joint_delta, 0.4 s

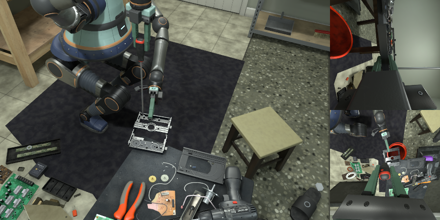R joints 150 48 -128 82 126 -106 121, 414 -331 373, -1 1 -100, 100 -7 -1, 30. L joints 58 -16 -110 48 81 18 81, 441 -317 14, 31 -94 -16, 3 -15 99, 20. Torso joints 10. Camera 766 -1006 865, -24 64 -73, 92 39 4

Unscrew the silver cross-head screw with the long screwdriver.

R520495474507515513957491 L500501500501499502500480
